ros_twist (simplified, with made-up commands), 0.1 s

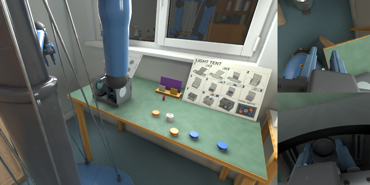R 415 -46 28, -2 1 -100, -36 -93 0, 47. L 391 347 230, 28 12 -95, 69 -71 12, 30. Base. Camera -435 -394 528, 87 17 -47, 20 -98 2

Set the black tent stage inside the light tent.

right_twist: {linear: {x: 0.001, y: -0.002, z: -0.004}, angular: {x: -0.03, y: -0.03, z: 0.00}}
right_gripper: {position: 0.037}
left_twist: {linear: {x: 0.000, y: 0.000, z: 0.000}, angular: {x: 0.00, y: 0.00, z: 0.00}}
left_gripper: {position: 0.030}
cmd_vel: {linear: {x: 0.000, y: 0.000}, angular: {z: 0.00}}
